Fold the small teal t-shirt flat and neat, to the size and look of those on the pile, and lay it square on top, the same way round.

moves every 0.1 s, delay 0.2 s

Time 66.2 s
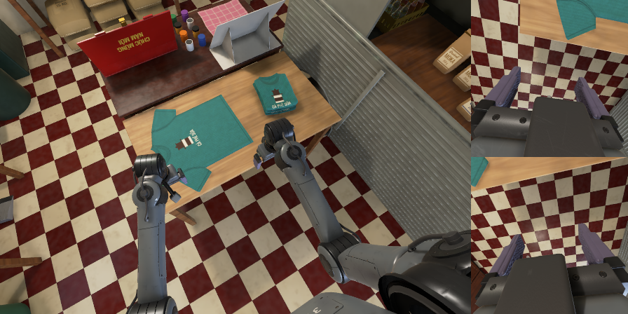C568 R533697329500600500587500549094e567649245 L443696301500600500587500549094e457642212 E471568

hold
R500502500 L500502500
R500507500e500507500 L500507500e500507500
R500513500e500514500 L500513500e500514500
R500519499e500519500 L500519499e500519500
R500523500e500520500 L500523500e500520500
R500525500e500520500 L500525500e500520500
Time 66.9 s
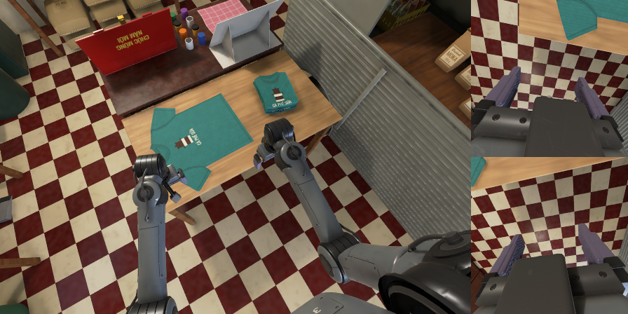C568 R533697329500600500587500549094e567649245 L443697301500600500587500549094e457642212 E471568

R500522500e500520500 L500522500e500520500
R500519500e500520500 L500519500e500520500
R500519500e500520500 L500519500e500520500
R500520500e500520500 L500520500e500520500
R500520500e500520500 L500520500e500520500
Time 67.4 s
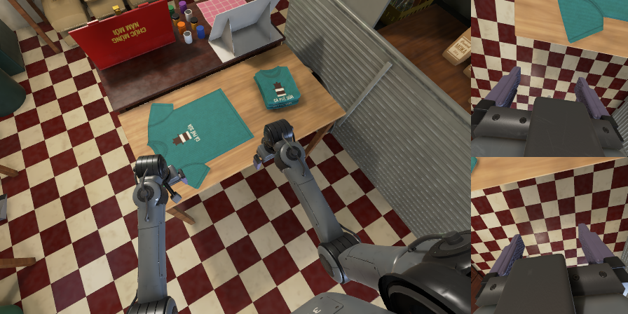C568 R533698329500600500587500549094e568649245 L443698301500600500587500549094e457642212 E471568

R500519500e500520500 L500519500e500520500
R500519500e500520500 L500520500e500520500
R500520500e500520500 L500520500e500520500
R500520500e500520500 L500520500e500520500
R500519500e500520500 L500519500e500520500
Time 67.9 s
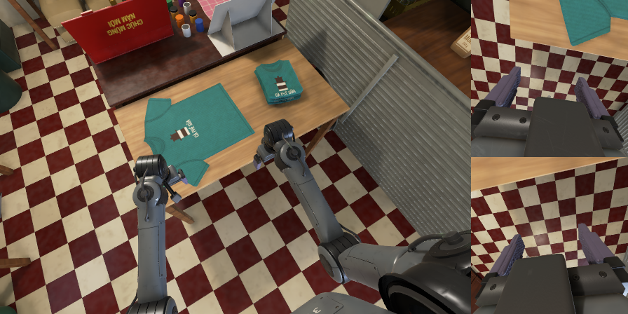C568 R533698329500600500587500549094e568649245 L443698301500600500587500549094e457642212 E471568

R500517500e500520500 L500517500e500520500
R500513500e500520500 L500513500e500520500
R500507500e500512500 L500507500e500512500
hold
hold
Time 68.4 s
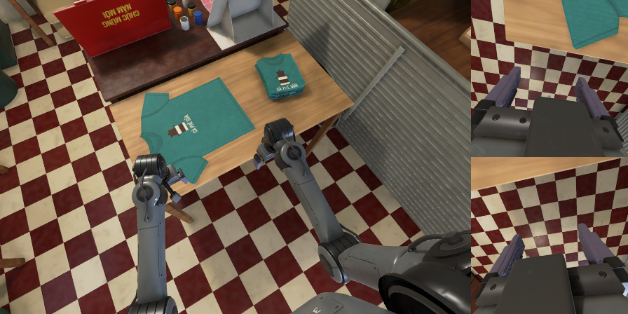C568 R533696328500600500587500549094e567649245 L443696301500600500587500549094e457642212 E471568

hold
hold
hold
R499501503501498500500 L499501501500502501500
R499501506502496500500 L497501503500504502500
R498502509502494499500 L496502506501506502500
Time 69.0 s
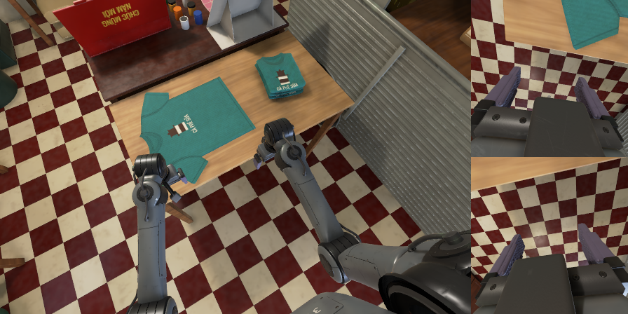C568 R532697329500600501587500550094e568649245 L443696302499600500588501548094e457642212 E471568

R497502512503492499496 L496502507501508503496
R496502516505490499500 L494502509501510504500
R496503519505488498494 L493503511502512505494
R495504522506486498500 L492504512502514506500
R494503524507485499500 L491503514502515507495
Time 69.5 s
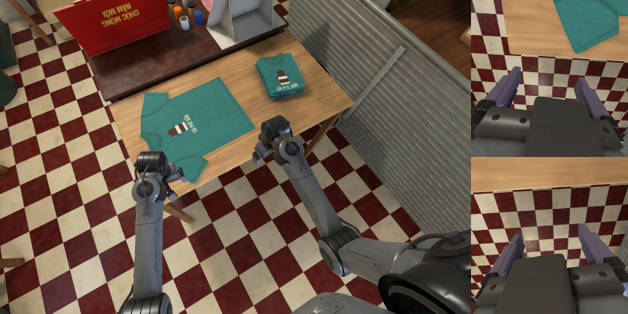C568 R531698337502600508577494564088e569648251 L440698306493600503594506532090e453641214 E471568

R494504524507484499500 L491504515502516507500
R494504524507484498495 L491504515502516507500
R494504524507484498500 L491503514502516507500
R493503524507484498500 L492503514502516506496
R493503524507484498500 L491504515502516506500
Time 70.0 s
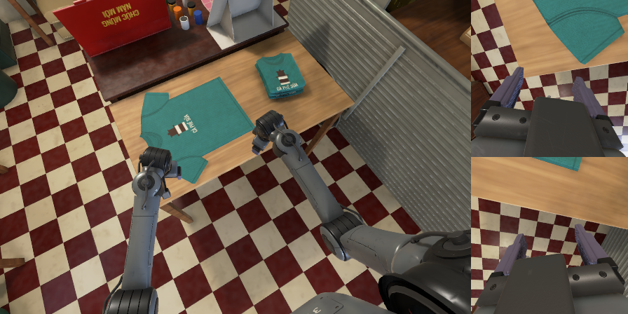C568 R527700350501598521554482582083e571646259 L435700314481598510598519503085e446637218 E471568

R493503525507484499495 L491504515502516507497
R493503524507484499500 L491503515503516507500
R493503524507484498500 L491503515503516507500
R493503524507484498500 L492504515502516506500
R494503524507484498496 L492503515502516506496
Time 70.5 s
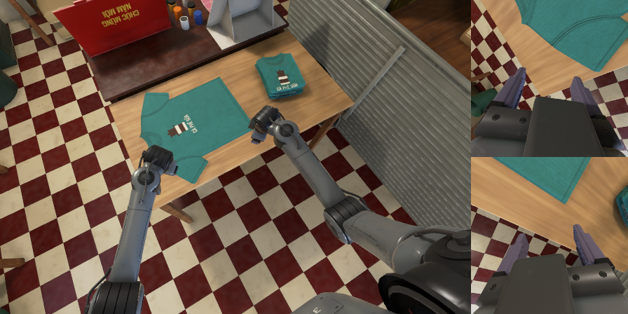C568 R523702364496594533525469592078e573643269 L430702322473594522591532474078e439633222 E471568

R493503524507484499500 L492503515502516507500
R492503524507484499497 L492503515502516507497
R492503524507484498500 L492503515502516507500
R492503524507484498500 L493503515502515507500
R493503523507484499500 L493503515502516506500
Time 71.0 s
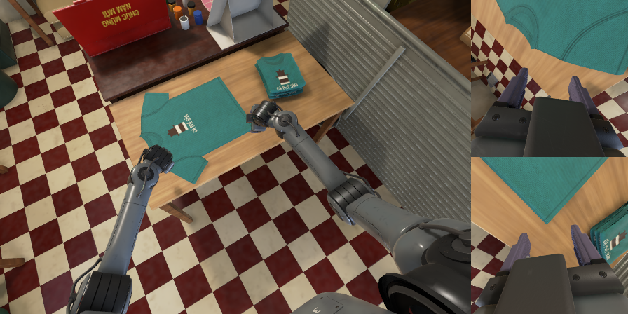C568 R519704377487589543495456590071e575638280 L426703331470589534574544449071e433628227 E471568

R493503523507485499496 L493503515502516506496
R494502521507486498500 L493503514502514506500
R494502518506487498500 L495502512502513505500
R495502515504489499500 L496502510502511504500
R496502513503491499500 L496502508501509504500
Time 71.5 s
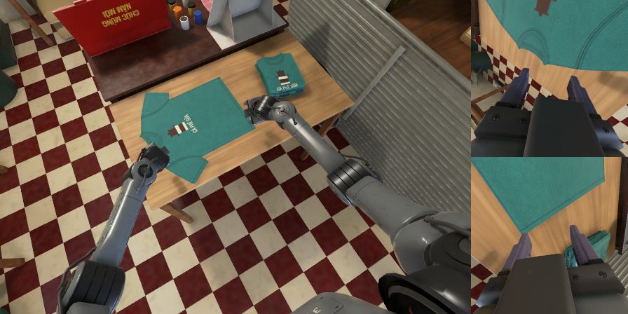C568 R515705389477584549469446578067e574632290 L422705339471584546551554433067e431623231 E471568

R497501509503494499500 L498501507501506503500
R498500506502496500497 L498501504501504502497
R499501502501498500497 L499501501500502501497
R500500501500499500497
R500500500500500500497 L500499501500500500497
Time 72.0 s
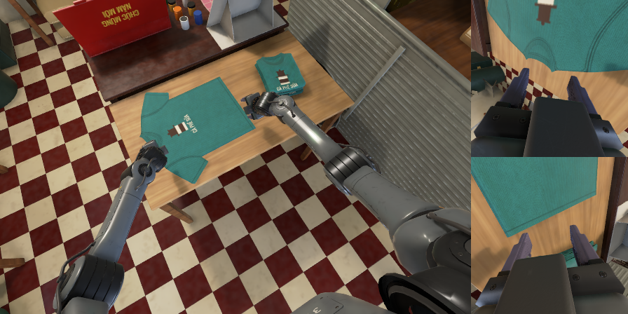C568 R514706394472582550460443572067e571629294 L421706342472582550540557429067e431622233 E471568

L500500500500500500497
hold
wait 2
L500499500
hold
R499500500
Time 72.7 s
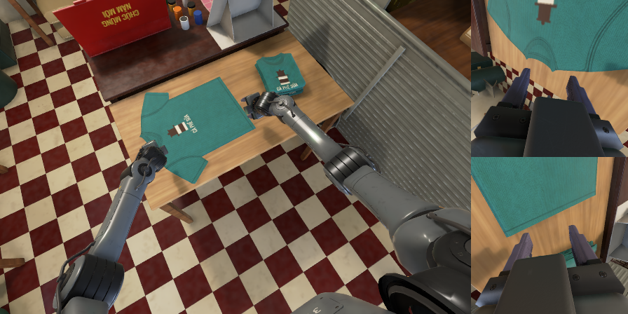C568 R514706394472582550460443572064e571629294 L421706342472582550540557429064e431622233 E471568

Re501505499 Le497503499
hold
Re504508499 Le495507497
hold
Re504510499 Le495510496
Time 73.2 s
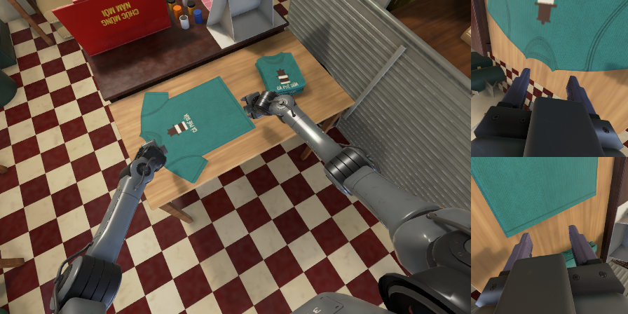C568 R514704394472582550460443572064e572629294 L421704342472582550540557429064e430621233 E471568

Re505512498 Le494511496
Re505513499 Le493512496
R500499500e505512499 Le494511497
Re504513499 L500499501e494512497
Re504515499 Le494513496
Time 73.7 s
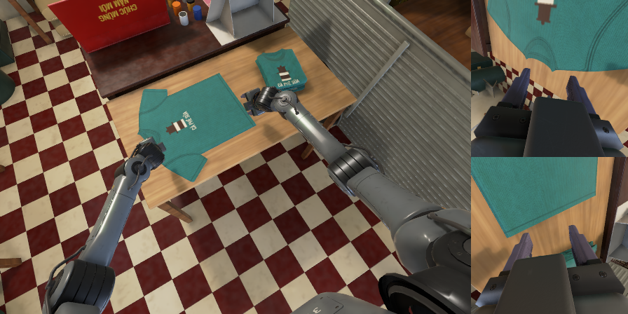C568 R514698394472582550460443572064e574629294 L421698342472582550540557429064e427621231 E471568

Re504515499 Le494515496
Re504516500 Le494515497
R500499500e504517500 Le494516497
Re503518500 Le495517497
Re502518501 Le495518497
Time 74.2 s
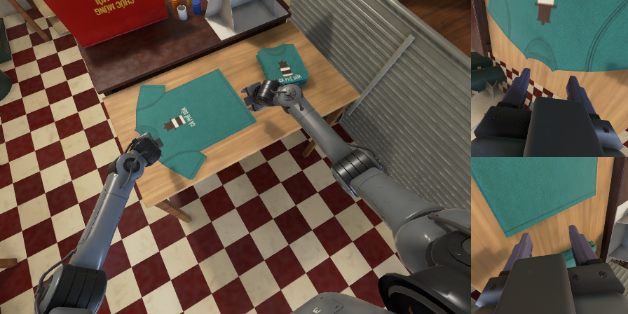C568 R514689394472582550460443572064e577629293 L421689342472582550540557429064e423621229 E471568

Re502518501 Le496518498
Re501518501 Le496518498
Re500518502 Le497518499
Re499518502 Le498519499
Re499518502 Le498519500
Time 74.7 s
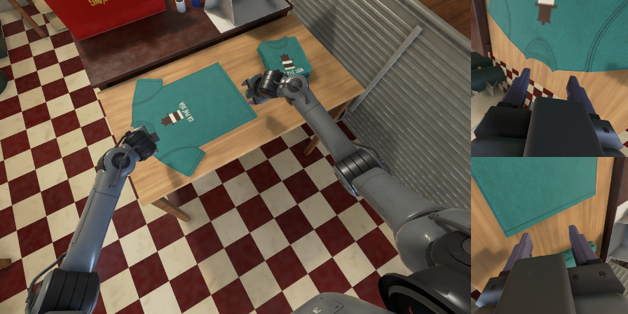C568 R514678394472582550460443572064e578629294 L421678342472582550540557429064e421620228 E471568

Re498518502 Le499519501
Re497518503 Le499519501
Re496518503 Le500519501
Re495518503 Le501519502
Re495518503 Le502519502
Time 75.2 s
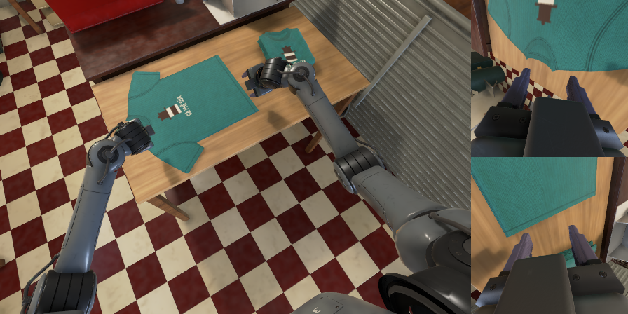C568 R514667394472582550460443572064e576628295 L421667342472582550540557429064e421619228 E471568

Re494517504 Le502519503
Re493517504 L500500500e503519503
Re493517504 Le504519504
Re492516504 Le504519505
Re491516505 Le505519505
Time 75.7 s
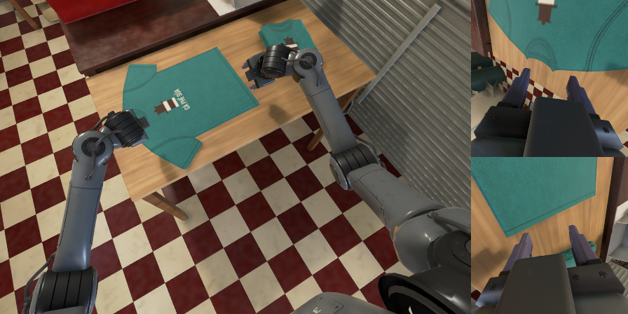C568 R514656394472582550460443572064e573627297 L421655342472582550540557429064e422619230 E471568

Re490516505 Le506519505
Re489515505 Le506519506
Re488515505 Le507518507
Re487514506 Le508518507
Re487513506 Le508518507
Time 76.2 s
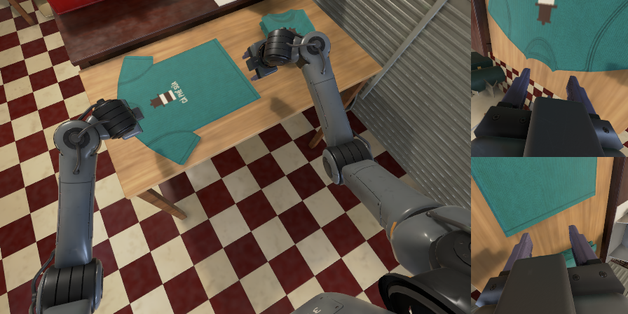C568 R514644394472582550460443571064e568624299 L421644342472582550540557429064e425618233 E471568

Re486512506 Le509517508
Re485511506 Le510517508
Re483511506 Le510517508
Re480510505 Le510516509
R499499501e473511502 Le511516509
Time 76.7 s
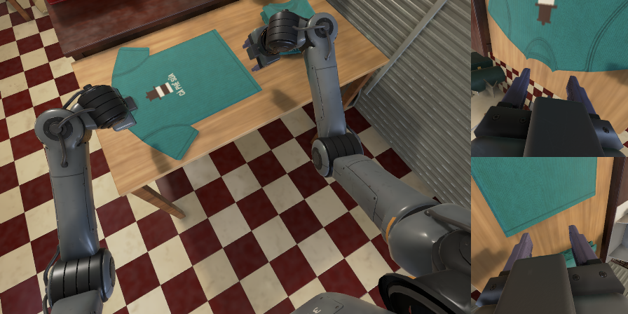C568 R514633394472582550460443572064e560620302 L421633342472582550540557429064e431617237 E471568

R500500501e466512497 L500500500e511515509
Re471510496 Le509512508
R500501499e479507498 Le508510507
Re485505500 L500501500e507508505
Re488504500 Le506508505
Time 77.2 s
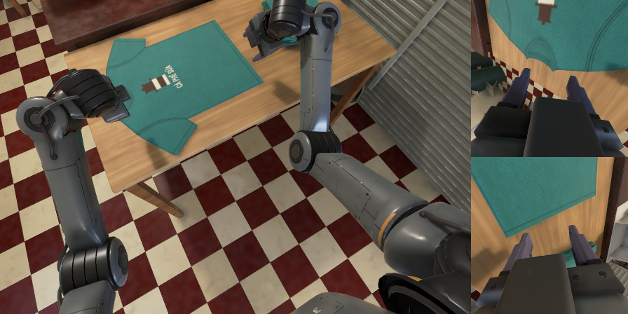C568 R514624394472582550460443572064e545616302 L421624342472582550540557429064e437615242 E471568

R500500500e490504500 Le505506504
Re491504500 Le504505504
hold
Re495502500 Le503504502
R500501500
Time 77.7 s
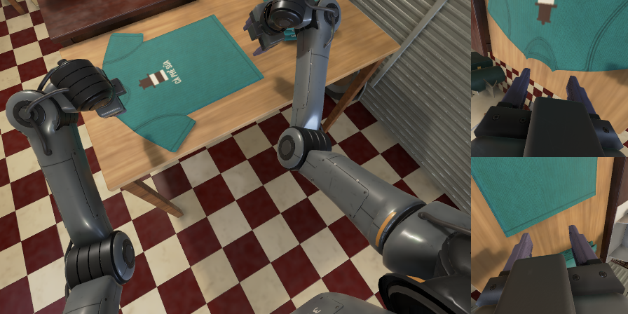C568 R514619394472582550460443572064e539613302 L421619342472582550540557429064e439614244 E471568

hold
hold
L500501500
hold
hold
R500501501498500499500 L500501501498500499500
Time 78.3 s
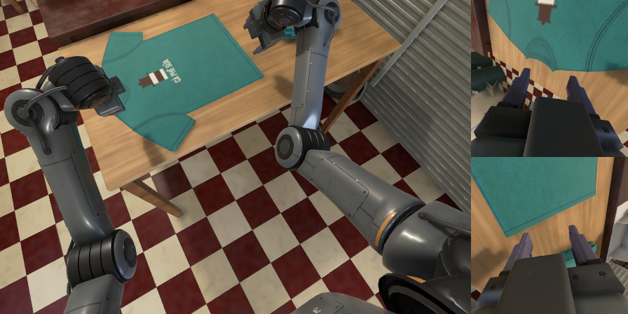C568 R514619394472582550460443572064e538612302 L421618342472582550540557429064e440613245 E471568

R500502502496500498500 L499502501496500498500
R499502503493500496500e496492505 L499503503493500496500
R498502503491500494500 L499503504491500494500
R498503504490500494500e501487510 L499503504490500494500
R499503505489500494500e504483513 L499503503489500494500
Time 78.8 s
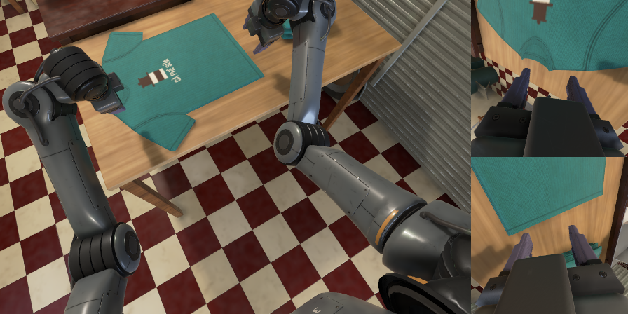C568 R513619395477588541457453577064e537608305 L420619343477588541544547423064e443608249 E471568

R499503504489500494500e505479515 L500503503489500494500
R499502504489500494500 L500503503489500494500
R498503504489500494500 L499503503489500494500
R498503504490500494500 L499502503489500494500
R499502503490500494500 L499502503490500494500
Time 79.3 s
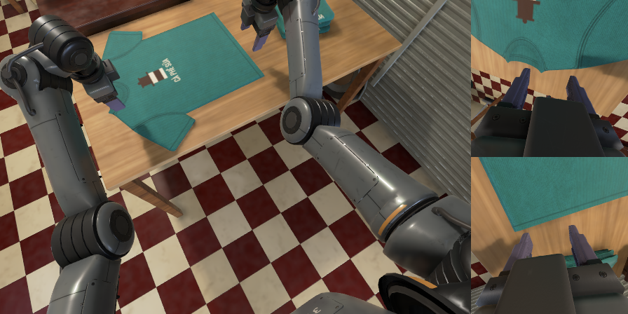C568 R512621397488597521453476585064e541596313 L420621345488597521548524416064e442594256 E471568

R499502503490500495500 L500502503490500495500
R499501503492500496500 L500502502492500496500
R500501502495500497500 L499501501495500497500
hold
hold
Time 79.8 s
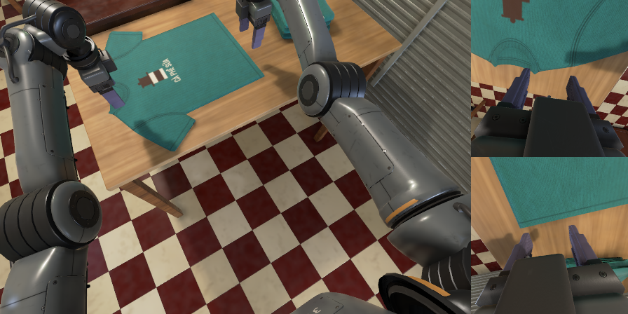C568 R512621399497600505451494587064e546581319 L420622346497600505549506413064e437577259 E471568

hold
hold
hold
R500505500e501503500 L500505500e499503500
R500513500e501511500 L500513500e499511500
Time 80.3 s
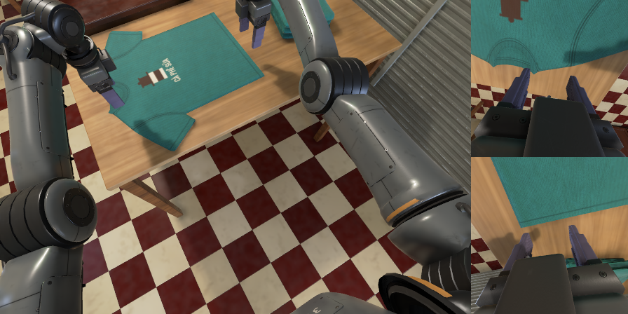C568 R512622399497600505451494587064e546581319 L420622346497600505549505413064e436577259 E471568

R500521500e500519500 L500521499e500519500
R500525499e501522500 L500525499e500522500
R500524500e501522500 L500524500e500521500
R500521501e500521500 L500521501e500520500
R500519500e500520500 L500519501e500520500
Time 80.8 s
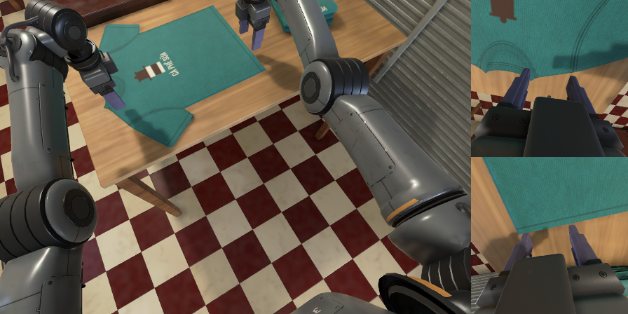C568 R512624399497600505451495587064e546581319 L420624346497600505549505413064e436577259 E471568

R500515500e499518500 L500515500e500519500
R500507500e499511500 L500507499e500511501
R500501500 L500501500e500504500
hold
hold
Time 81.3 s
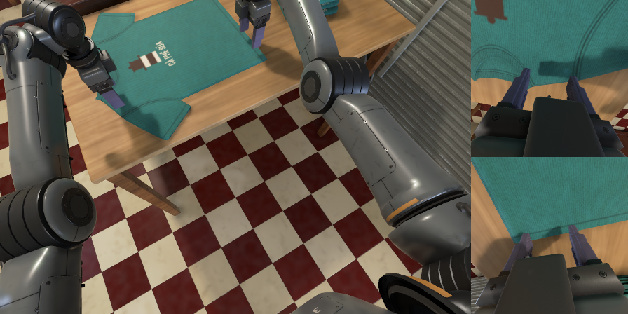C568 R512622399497600505451494587064e546580320 L420621346497600505549506413064e436576259 E471568

hold
E500499
E509486
E525460
E541433
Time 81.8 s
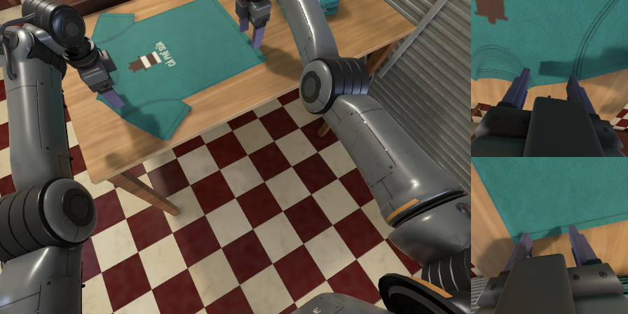C567 R513622398497600505452494587064e546581319 L421622346497600505548505413064e437577260 E471567

E548421
E541431
hold
hold
hold
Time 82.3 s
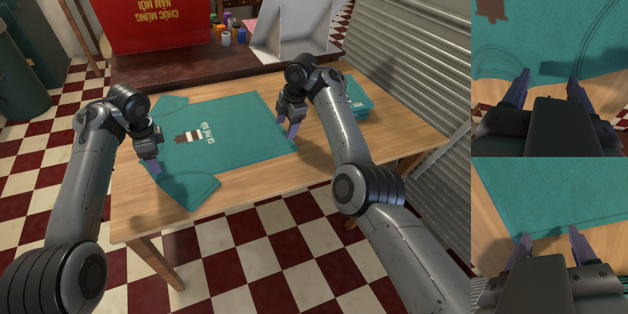C547 R547628386498600505471494595064e563587301 L445628354498600505529505405064e443583266 E483547

hold
hold
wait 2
R500502500499500500500 L500502500
R500503500 L500503500499500500500
R500505501499500500500 L499505500498500499500
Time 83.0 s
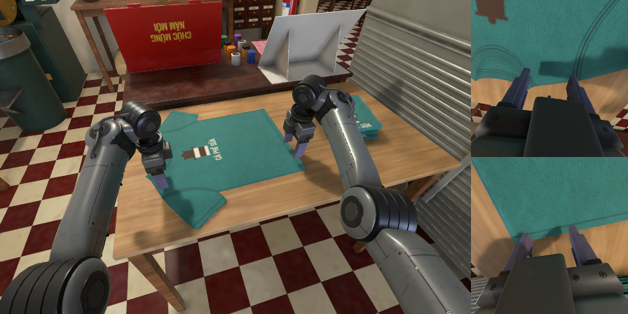C546 R549629385499600505472495596064e564587300 L447629355498600505528505404064e443584266 E484546

R500507501498500499500 L499506500
R500507500498500499500 L499508500498500500500
R501507500498500499500 L499508501498500500500
R501507500498500500500 L499506500498500499500
R501506500498500500500 L500506500498500499500
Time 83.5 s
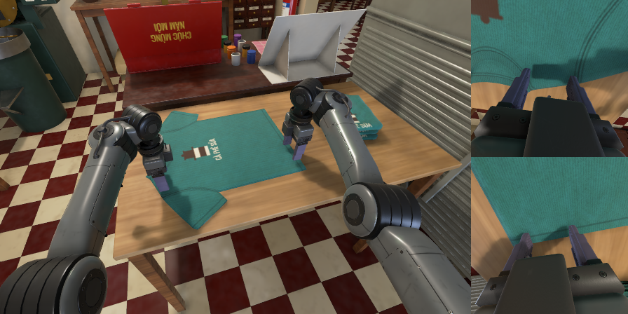C546 R549633386500600501472499596064e564585301 L446633355499600501528502404064e443581267 E484546

R500505500 L500505500
R500504500 L500504500
R500504500 L500504500
R500504500 L500504500
R500503500 L500504500
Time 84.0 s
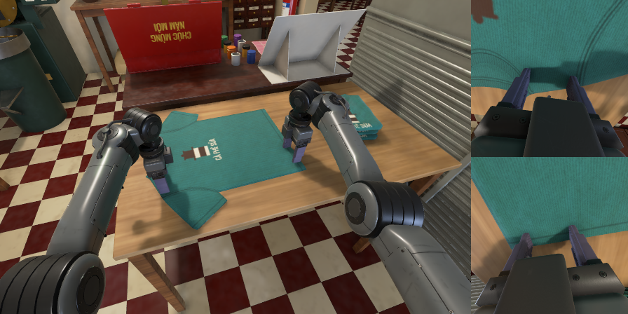C546 R549635386500600500472500596064e565584301 L446635355500600500528500404064e443580267 E484546

R500504500
L500504499
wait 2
R500504498500500500494 L501504498499500500494
hold
R500503499
